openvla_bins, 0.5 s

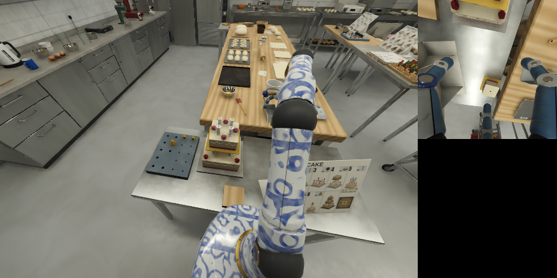R 335 -123 712, 0 65 76, 48 -66 57, 132, tips 0 -74 147, 64 37 147, -64 37 147. Base. Camera 800, 0 -65 -76

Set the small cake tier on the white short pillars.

128 128 128 128 128 128 237 128 128 128 128 128 128 128 128 128 127 28 128
